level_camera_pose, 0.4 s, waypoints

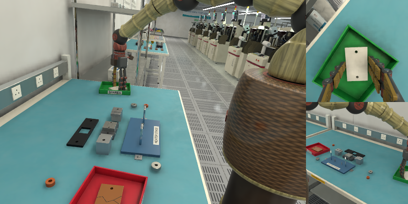R -164 382 1109, 0 100 1, 70 1 -71, 62. Camera 1257, 4 38 92, 99 -11 0
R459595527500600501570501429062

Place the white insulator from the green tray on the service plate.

R459595527500600501570501429052
